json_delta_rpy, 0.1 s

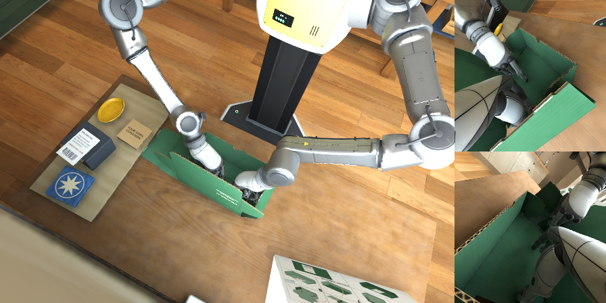R 570 -59 16, 18 -1 -98, 16 99 1, 62, tips 10 -3 133, 16 104 135, 7 47 73, -11 45 64. L 600 103 57, 25 28 -93, 5 95 30, 0, tips 19 -44 122, 19 -59 124, 7 -48 68, -11 -47 60. Base. Camera 952 108 989, -45 -14 -88, -44 89 9

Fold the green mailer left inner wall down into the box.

{"right": {"position": {"x": 0.5, "y": -0.7, "z": 23.8}, "grip": 0.50, "thumb": {"thumb_x": 0.1, "thumb_y": -1.5, "thumb_z": 0.0}, "index": {"index_x": 0.0, "index_y": 2.3, "index_z": -0.1}, "middle": {"middle_x": 0.0, "middle_y": 1.0, "middle_z": 0.4}}, "left": {"position": {"x": 0.2, "y": -0.4, "z": -2.1}}}
